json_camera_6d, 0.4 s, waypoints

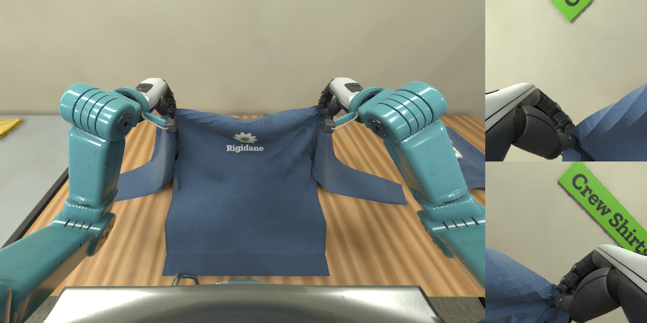R 227 -147 455, 1 15 99, 1 -99 15, 0, tips 15 42 122, 20 57 125, 3 57 124. L -202 -147 458, 0 15 99, 0 99 -15, 0, tips 12 -44 122, 20 -55 125, 4 -56 125. Base. Head 0 52. Camera 568, 0 -62 -79
{"right": {"position": [0.227, -0.147, 0.455], "rotation": [-1.000, -0.004, 0.006, 0.005, -0.989, 0.149], "gripper": 0.000, "thumb": [0.015, 0.042, 0.122], "index": [0.020, 0.057, 0.125], "middle": [0.003, 0.057, 0.124]}, "left": {"position": [-0.202, -0.147, 0.458], "rotation": [1.000, -0.002, 0.003, 0.002, 0.988, -0.154], "gripper": 0.000, "thumb": [0.012, -0.044, 0.122], "index": [0.020, -0.055, 0.125], "middle": [0.004, -0.056, 0.125]}, "base": [0.000, 0.000, 0.000], "head": [-0.002, 0.908]}

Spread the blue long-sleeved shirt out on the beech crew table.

{"right": {"position": [0.227, -0.147, 0.456], "rotation": [-1.000, -0.005, 0.006, 0.005, -0.989, 0.148], "gripper": 0.000, "thumb": [0.019, 0.067, 0.110], "index": [0.020, 0.037, 0.116], "middle": [0.004, 0.047, 0.120]}, "left": {"position": [-0.202, -0.147, 0.458], "rotation": [1.000, -0.001, 0.003, 0.002, 0.988, -0.156], "gripper": 0.000, "thumb": [0.019, -0.070, 0.109], "index": [0.020, -0.035, 0.116], "middle": [0.005, -0.045, 0.120]}, "base": [0.000, 0.000, 0.000], "head": [-0.003, 0.908]}
